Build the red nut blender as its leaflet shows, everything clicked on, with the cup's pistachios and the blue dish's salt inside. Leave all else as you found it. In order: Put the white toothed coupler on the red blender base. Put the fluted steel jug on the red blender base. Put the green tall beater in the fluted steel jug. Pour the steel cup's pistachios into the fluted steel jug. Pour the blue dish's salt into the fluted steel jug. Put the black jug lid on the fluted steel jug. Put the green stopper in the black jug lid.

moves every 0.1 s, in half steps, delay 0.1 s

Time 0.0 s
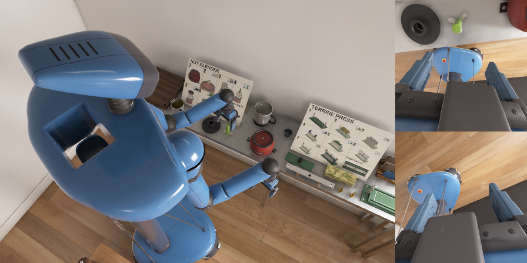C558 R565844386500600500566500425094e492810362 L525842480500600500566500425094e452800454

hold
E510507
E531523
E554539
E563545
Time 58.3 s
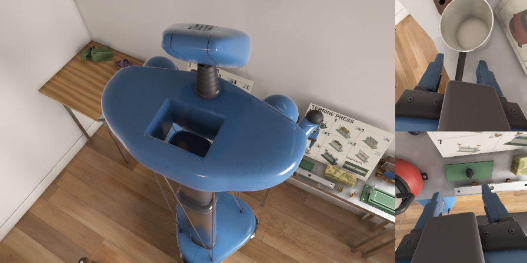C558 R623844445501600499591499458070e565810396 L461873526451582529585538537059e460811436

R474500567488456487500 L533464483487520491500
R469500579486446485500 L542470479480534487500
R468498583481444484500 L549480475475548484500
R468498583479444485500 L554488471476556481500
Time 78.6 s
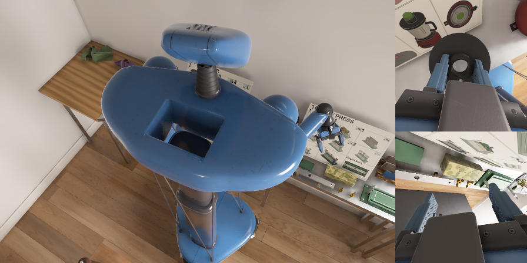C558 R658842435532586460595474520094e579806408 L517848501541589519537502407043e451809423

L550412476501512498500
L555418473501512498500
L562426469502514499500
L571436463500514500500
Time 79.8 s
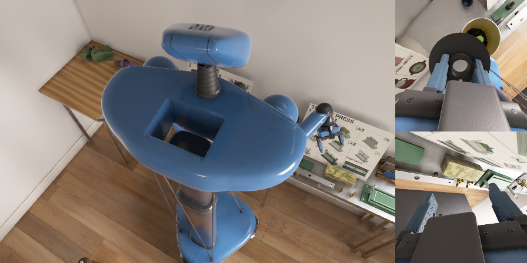C558 R658842435532586460595474520094e579806408 L565816475541591506508503400043e480808446

L563528465495510505500
L538530480497508503500
L516524492499506502500
L503512497
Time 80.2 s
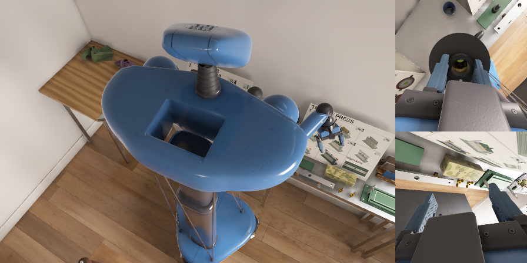C558 R658843435532586460595475520094e579806408 L578822467538593500499501400043e489806447

hold
L498500501
hold
hold
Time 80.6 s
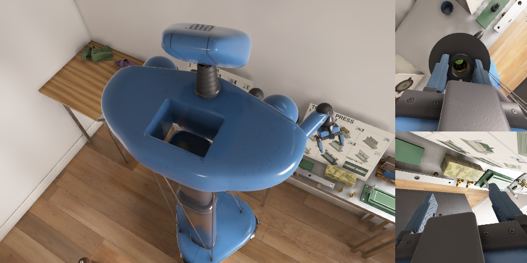C558 R658842435532586460595474520094e579806408 L579824467537593500498501400043e489806447

hold
L501498502
hold
hold
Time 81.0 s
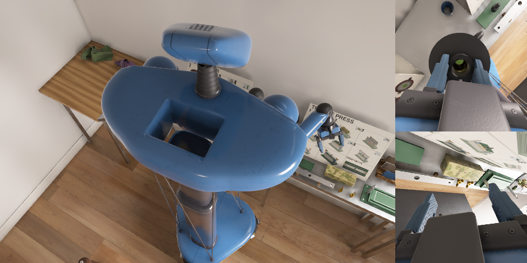C558 R658842435532586460595475520094e579806408 L579823467537593500498501400043e489806447

hold
L500514500
L498526501
L498528501
L498526499
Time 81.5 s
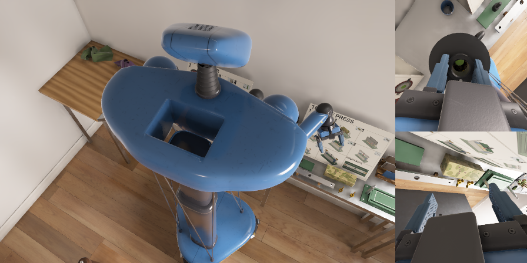C558 R658842435532586460595475520094e579806408 L579826467537593500498501400043e488806446

L499522498
L500518500499500498500
L500516500
L500516500
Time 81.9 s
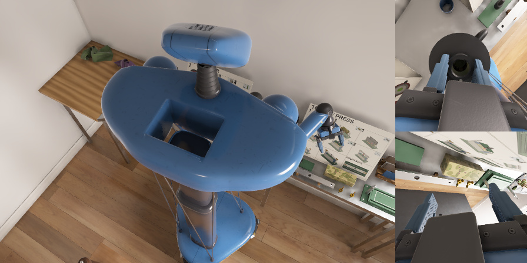C558 R658842435532586460595474520094e579806408 L579832467537593500498500400043e486807446

L500518500
L500524500
hold
hold
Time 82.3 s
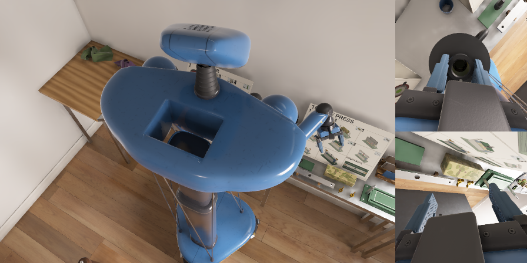C558 R657842435532586460595474520094e579806408 L579832467539592500498500400043e485807446

hold
R502500501 L498516501
L498510501
L498502501
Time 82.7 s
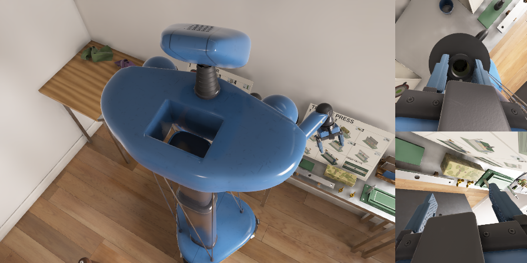C558 R657842435532586460595474520094e579806408 L579832467539592500498500400043e485807446

L498498501
L498496501
hold
hold
L500496500499500502521
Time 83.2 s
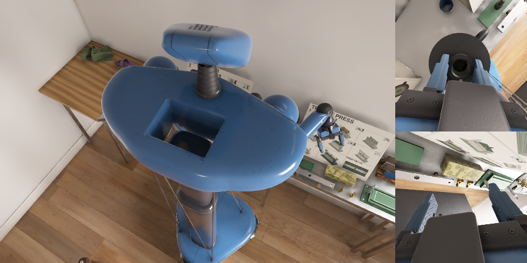C558 R658842435532586460595475520094e579806408 L579832467538592500498500400043e485807446

hold
hold
hold
hold
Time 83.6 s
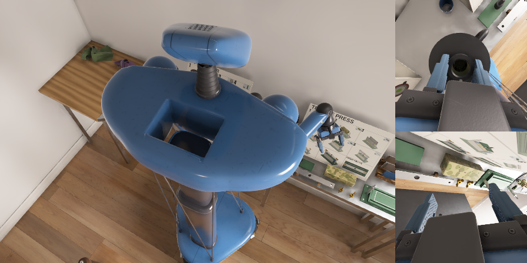C558 R658842435532586460595474520094e579806408 L579832467538593500498500400048e486807446

hold
hold
hold
L496492501
L490476503500498500500
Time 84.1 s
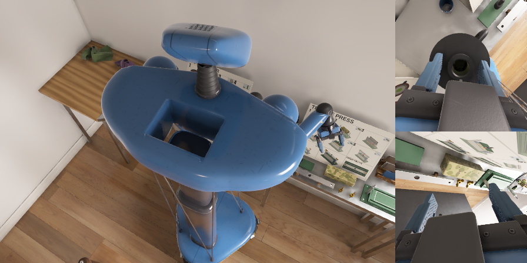C558 R658842435532586460595475520094e579806408 L579832467537593499498500400064e486807446

L471470514501494502500
L440478530501488502500
L417494539499486502500
L408508543499486502500
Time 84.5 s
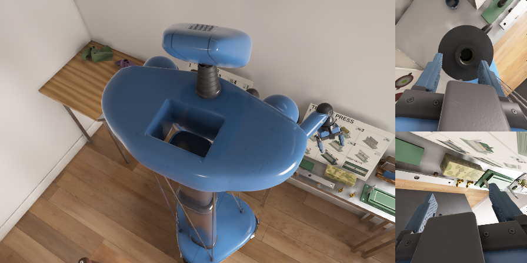C558 R658842435532586460595475520094e579806408 L572827471536593501503500400064e483808446

L407518545499484504500
L408524545499484504500
L408526545501484504500
L408526545501484502500
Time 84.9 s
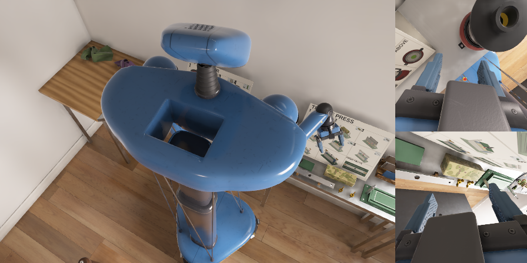C558 R657842435532586460595474520094e579806408 L551830481534594504515499401064e469810443

L407526546501484502500
L407524546501484504500
L408524545501484504500
L409524547501484502500
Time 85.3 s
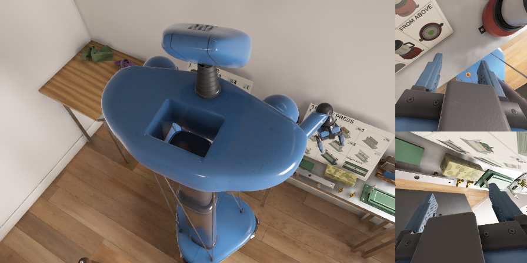C558 R658842435532586460595475520094e579806408 L531835491532594508527499404064e458811436

L407522547501484502500
L407522547501484504500
L408522549501484504500
L408522549501484502500
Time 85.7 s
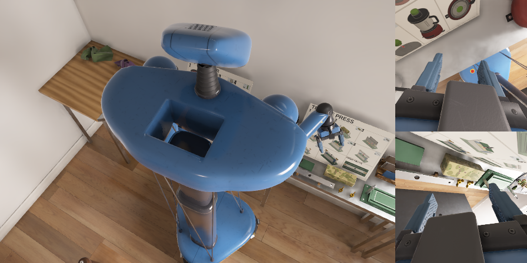C558 R658842435532586460595475520094e579806408 L511840502530595512538499408064e456810429

L408522549502484501500
L408522549502484501500
L408522549501484502500
L408520549501484502500
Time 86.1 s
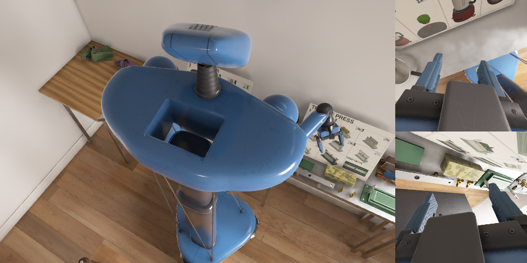C558 R658842435532586460595475520094e579806408 L490845512528595515549500413064e459810428

L407520547501484504500
L405520548501484504500
L404520544501484502500
L403520540502484501500
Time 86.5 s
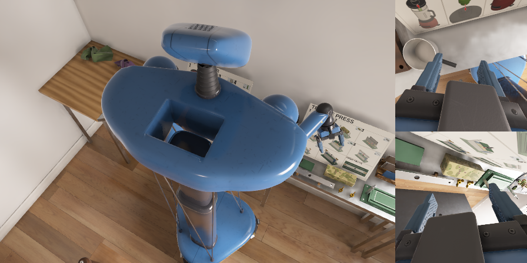C558 R658842435532586460595475520094e579806408 L470849523525595519559500419064e461811434

L402518536502484501500
L399516533500484500500
L398516529500484500500
L397516525501484502500
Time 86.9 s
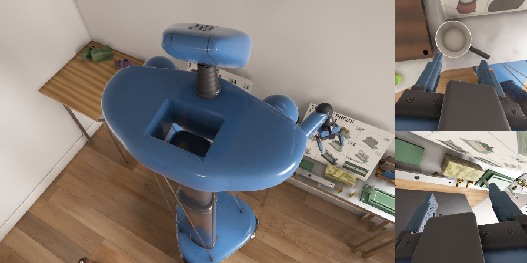C558 R658842435532586460595475520094e579806408 L448854531524595522568500427064e459811443

L396516521501484502500
L395514518502484499500
L394514516502484499500
L397516517501484502500
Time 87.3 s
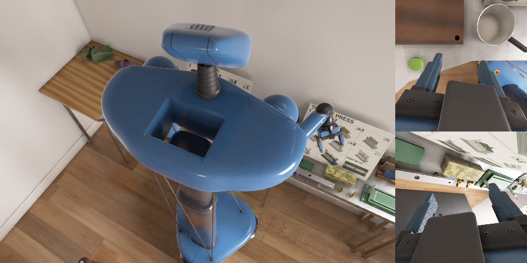C558 R658842435532586460595475520094e579806408 L425857535521594525576500436064e453809452

L401522518500486500500
L404528521502486499500
L424530518500486500500
L454530514501490502500
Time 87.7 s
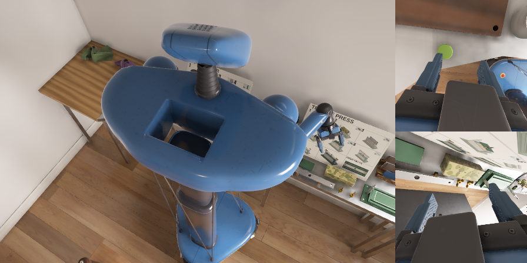C558 R658842435532586460595475520094e579806408 L403862539519594528583499444064e442806461

L478524512501494502500
hold
hold
hold
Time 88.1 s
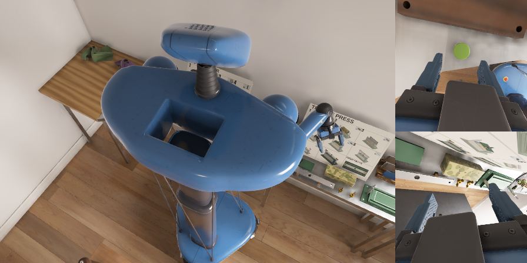C558 R657842435532586460595474520094e579806408 L397867542518594529586499449064e438804464

L500500500
L501510504
L506528509
L510542514
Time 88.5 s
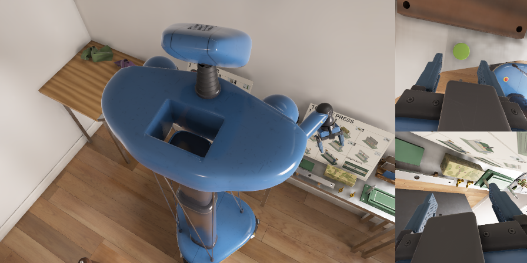C558 R658842435532586460595474520094e579806408 L397868542517594529586500449064e438804465

L510548516
L510544514
L507536511
L504522507
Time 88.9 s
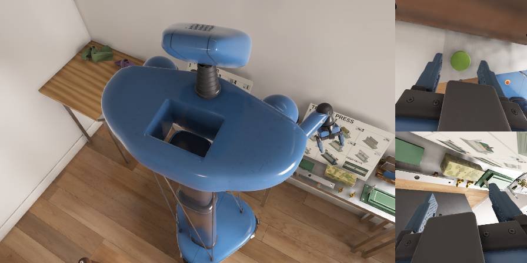C558 R658842435532586460595475520094e579806408 L399878545518594529586499449064e437802468

L501508504
hold
hold
hold
hold
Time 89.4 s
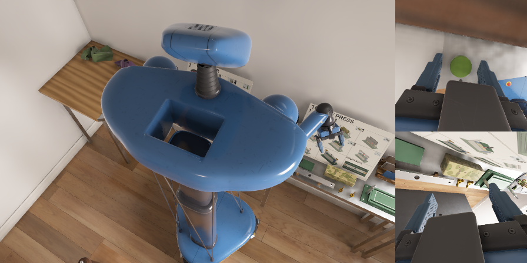C558 R658842435532586460595474520094e579806408 L400881546517594529586500449064e436802469

hold
L499500498
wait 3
L499500498500500500460
L500500500500500500460
L500500500500500500460
hold
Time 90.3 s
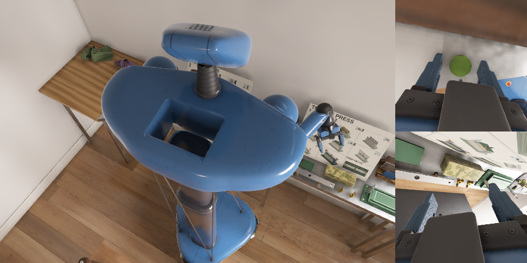C558 R658842435532586460595474520094e579806408 L400881546517594529586500449064e436802469

hold
hold
hold
hold
L500498500500500500460
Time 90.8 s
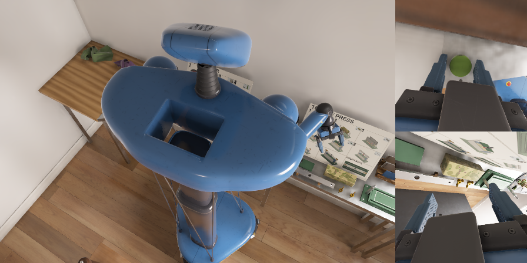C558 R658842435532586460595474520094e579806408 L400881546517594529586500449041e436802469

L500498500500500500463
hold
hold
L503490497
L507472496500502500500
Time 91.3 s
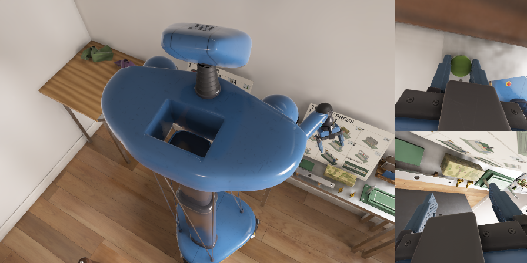C558 R658842435532586460595474520094e579806408 L400881546517594529586500449036e436802469

L524458489501506502500
L553450480501512502500
L577452469499514502500
L590460464498514501500
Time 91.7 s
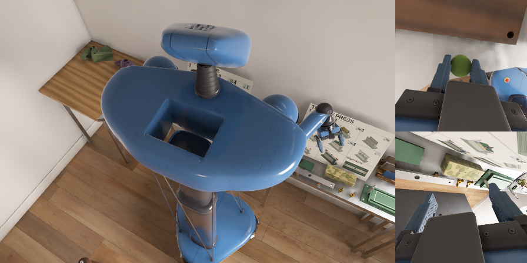C558 R657842435532586460595474520094e579806408 L408871543517594528583501444036e442805463

L595470460498516501500
L597476460498516501500
L597478462498516501500
L597478462498516501500
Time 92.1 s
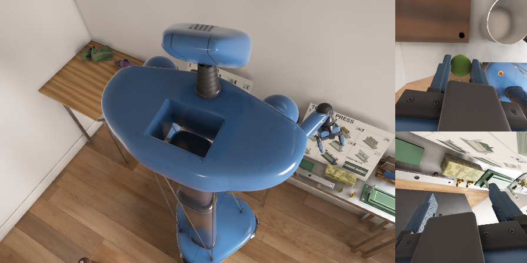C558 R658842435532586460595474520094e579806408 L429865534519595524576502435036e454810450

L597476460498516501500
L597476460499516498500
L597476460499516498500
L599478459498516501500
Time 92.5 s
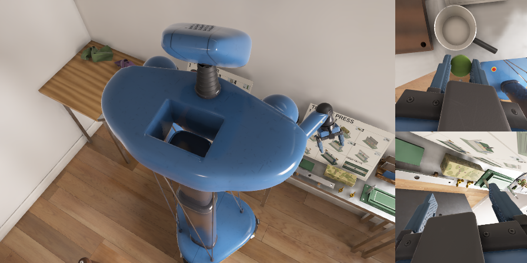C558 R658842435532586460595474520094e579806408 L450859525521595521567502426036e461811438

L599478461498516501500
L597476460499516498500
L596476458499516498500
L596478458498516499500
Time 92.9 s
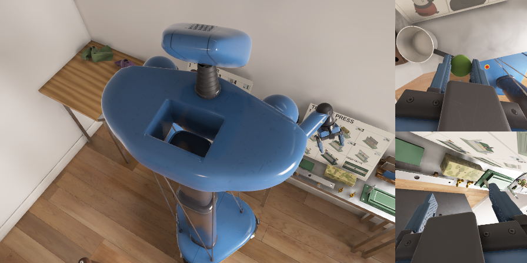C558 R658842435532586460595474520094e579806408 L471854516522596518558502419036e461810428

L596478458498516499500
L596476456499516498500
L595476454499516496500
L595478452497518497500
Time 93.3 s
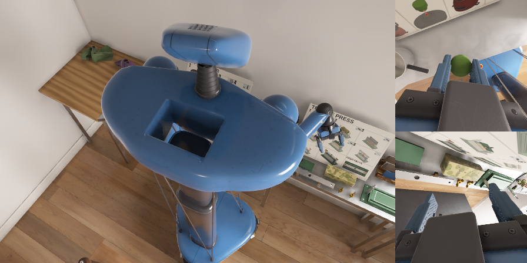C558 R658842435532586460595474520094e579806408 L492849506524596515548502412036e457809423

L593476453498518499500
L593472453499516498500
L595470452499516496500
L595468454499516496500
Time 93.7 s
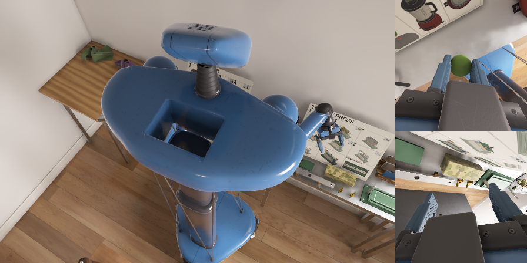C558 R658842435532586460595474520094e579806408 L513843496526596511537501407036e453810426

L594464456499516496500
L593462459497516497500
L593460461498516499500
L595458460499516498500
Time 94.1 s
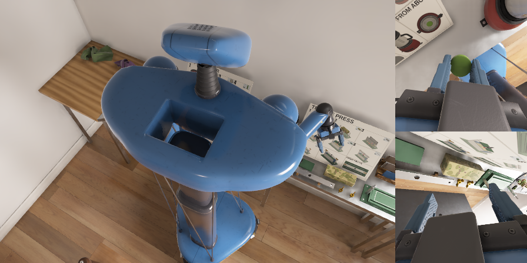C558 R657842435532586460595474520094e579806408 L533835486528596508526500403036e457811435

L595458460499516496500
L593458461499516496500
L593458461499516496500
L594458463499516496500
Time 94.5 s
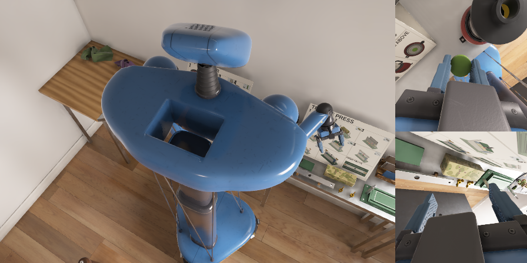C558 R658842435532586460595474520094e579806408 L553826477531595504514500401035e471810443

L591464461499516496500
L591470461501516496500
L576484467501514496500
L552504478499510498500
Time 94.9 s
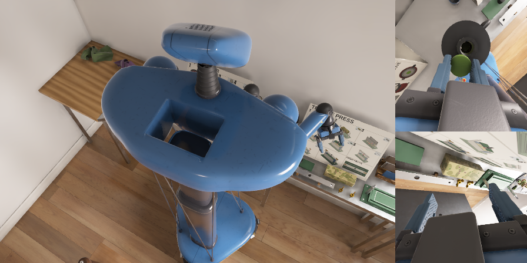C558 R658842435532586460595474520094e579806408 L573819469533594501502500400035e488806447

L528512488499506498500
L509506496
hold
hold
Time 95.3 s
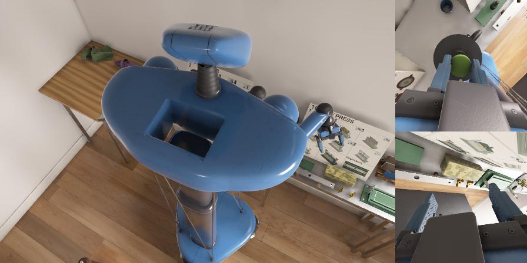C558 R658842435532586460595475520094e579806408 L579821467534594499498500400035e492805447

hold
hold
hold
L501500502
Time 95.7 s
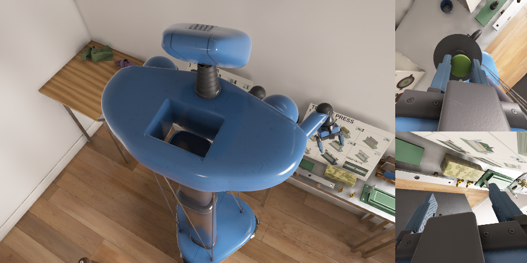C558 R658842435532586460595475520094e579806408 L579821467534594499498500400035e492805447

hold
hold
hold
L498510501
L499522502
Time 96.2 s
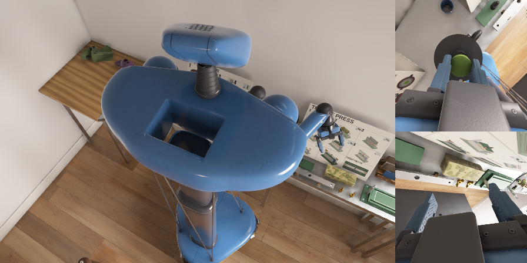C558 R658842435532586460595474520094e579806408 L579821467534594499498500400035e492805447

L499526502
L498522501
L500522500
L500520500
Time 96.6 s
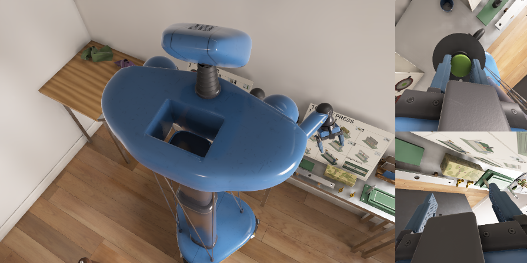C558 R658842435532586460595475520094e579806408 L579826467534594499498500400035e490805447

L500520500
L500526500
L500526500
L500526500
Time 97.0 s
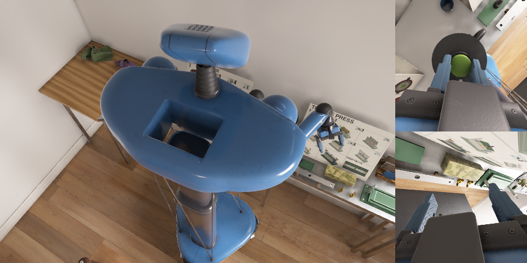C558 R657842434532586460595474520094e579806408 L579827467535594500498500400035e489806447

hold
hold
L500518500
L500510500
L500504500
